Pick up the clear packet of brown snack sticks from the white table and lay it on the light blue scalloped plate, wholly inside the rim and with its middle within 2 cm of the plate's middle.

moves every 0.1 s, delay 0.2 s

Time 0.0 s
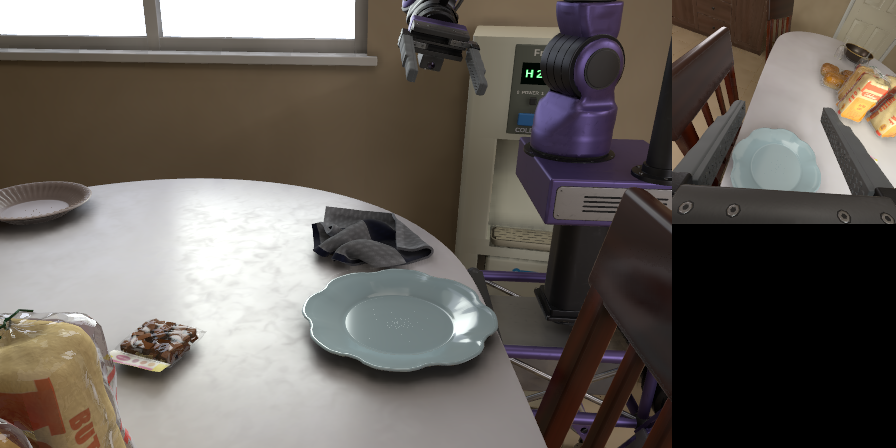C523 R536536445498533405402481495080e595451519

hold
R499501500
R495502498501501500500
R488505496503502499500
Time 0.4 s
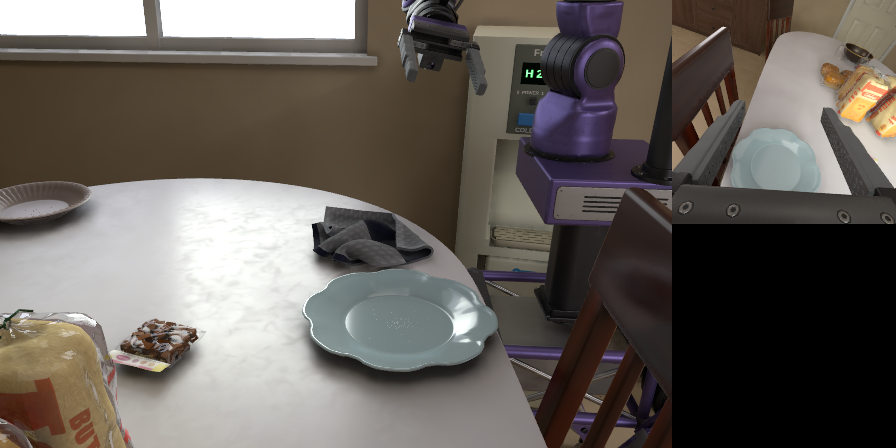C523 R536536445498533405402481495080e595451518

R481509493505503498500
R473514490507505498500
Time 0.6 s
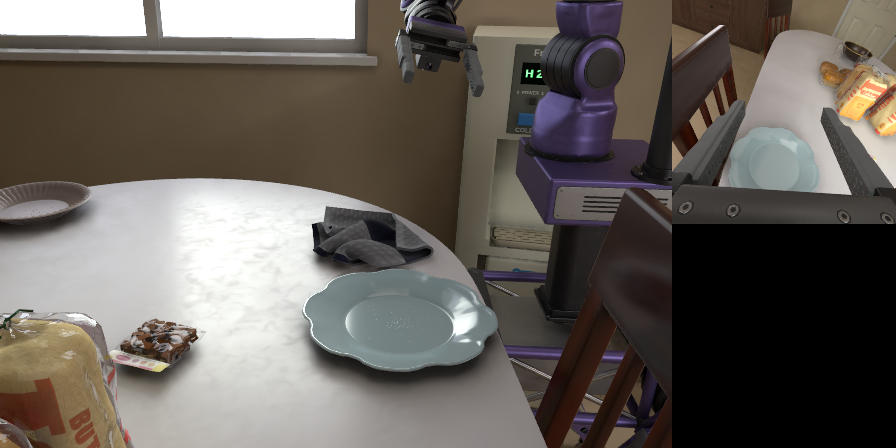C523 R534537444497535406402481496080e594451518

R466516487508507498500
R458518485509509498500
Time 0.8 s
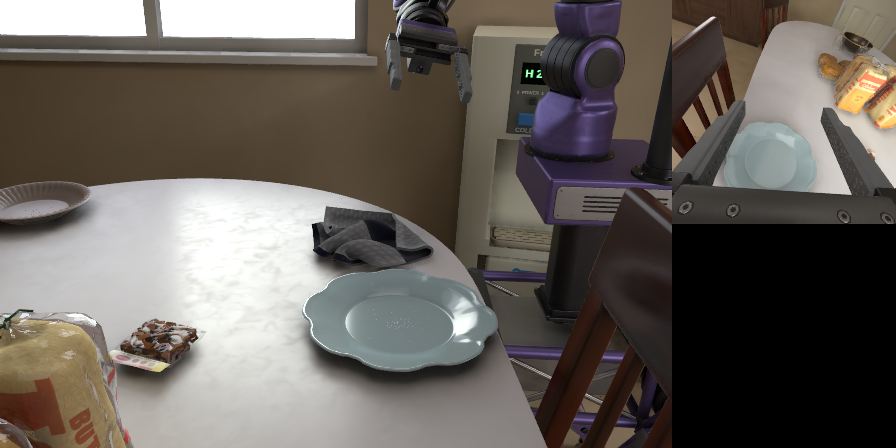C523 R528540442495539408401483498080e590451516

R453521482510511498500
R448522478510513498500
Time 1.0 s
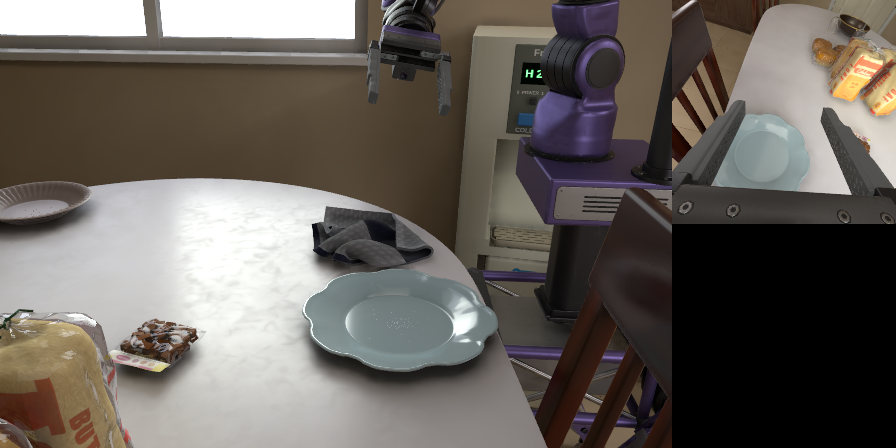C523 R519544439490546412401484503080e585453514

R443523475510515498500
R440523472509517499500
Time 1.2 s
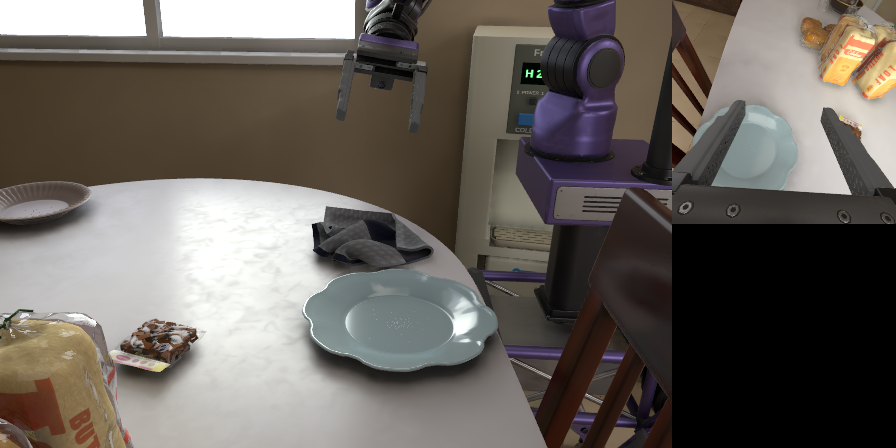C523 R508548434483553417402485511080e578455510

R440522469508519499500e466520477
R440522467507521499500e466523475
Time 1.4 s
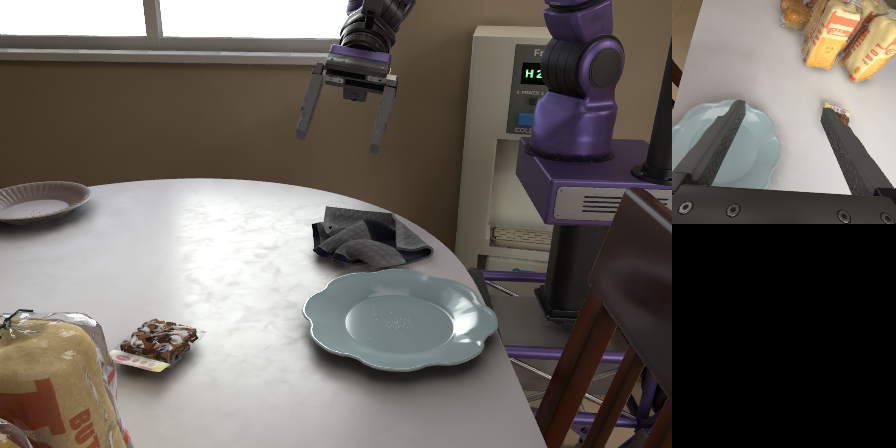C523 R495554428474559423404485522080e571459505

R441522466505523500500e468527472
R446521464503525500500e470530469
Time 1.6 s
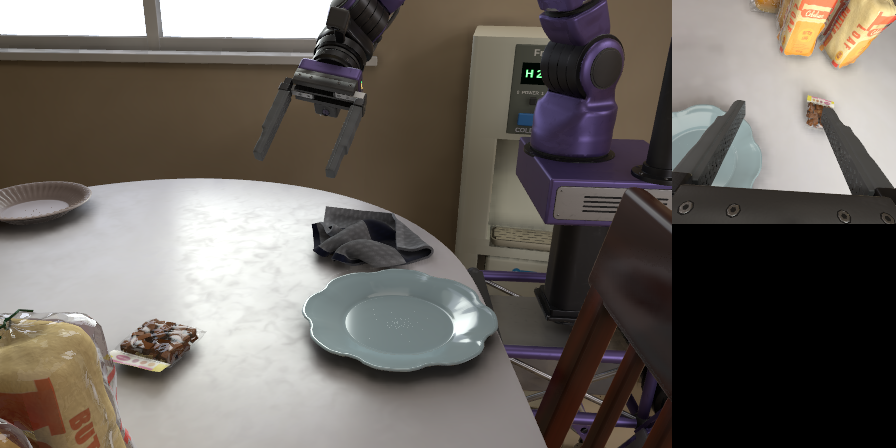C523 R481559420463563432408485536080e563464500

R450519466501527500500e473533468
R455518469499528500500e476536467
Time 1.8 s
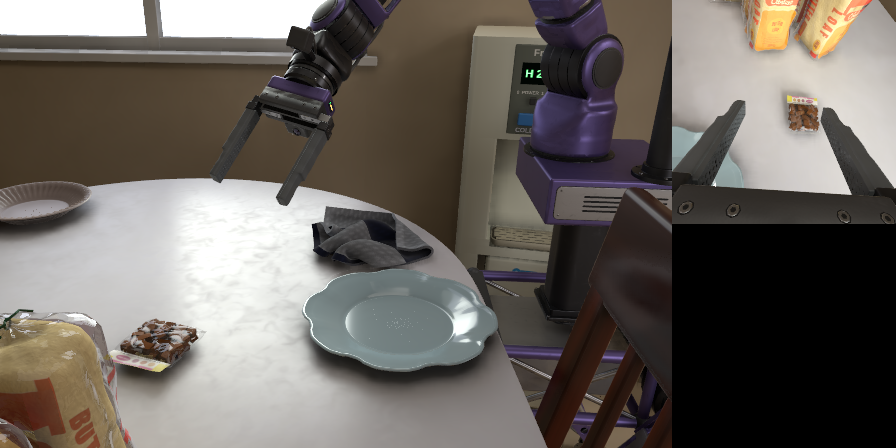C523 R470564412452565441416484551080e556471493

R462519472498528500500e480539466
R468519475497529501500e484541465
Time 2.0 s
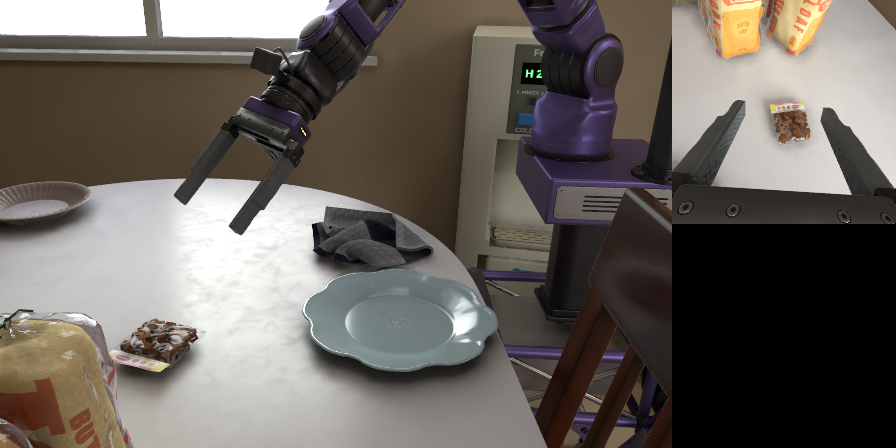C523 R460568405441565452428484568080e551479486

R476520481495529501500e488542466
R483521487495529501500e492542468
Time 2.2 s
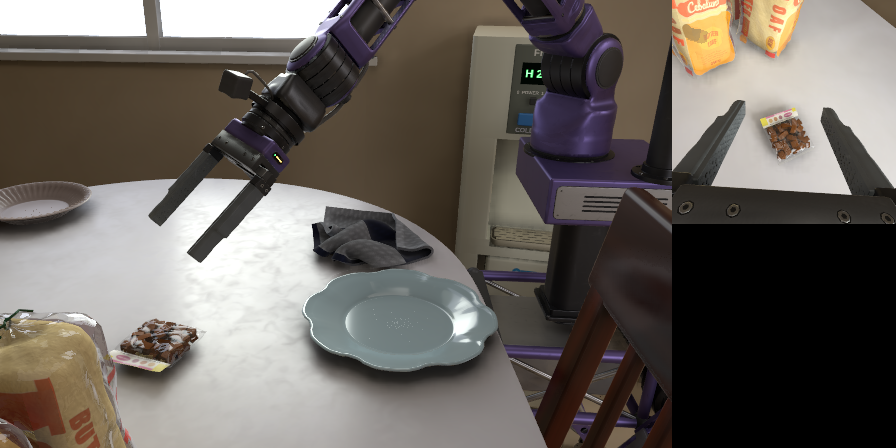C523 R453572400432564465444486582080e547488479

R491522492495528501500e494542470
R497523497495527501500e497540474
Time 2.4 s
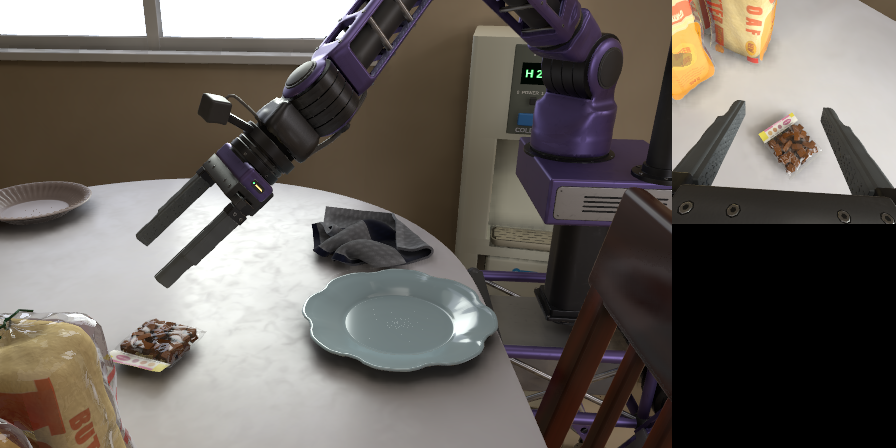C523 R449577397425563478463489592080e545497472

R502523502495526501500e500539477
R506522505496524501500e502536480
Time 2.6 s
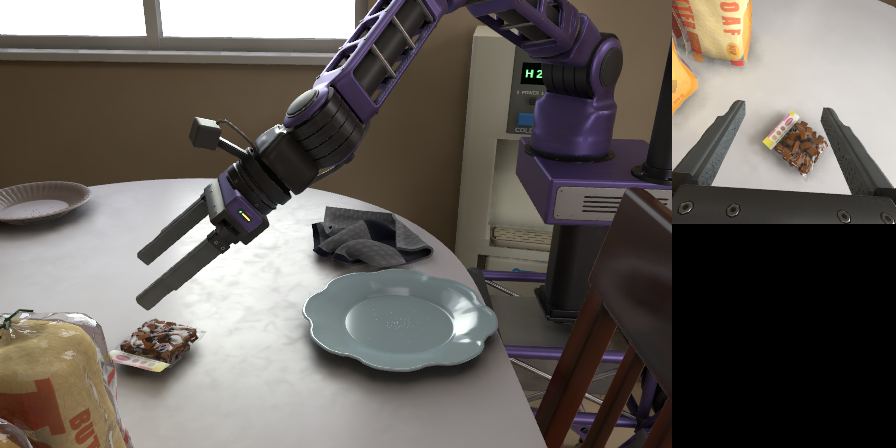C523 R448582396422562491483493598080e544506466

R509520507497521501500e503532482
R510518509498519501500e504528486
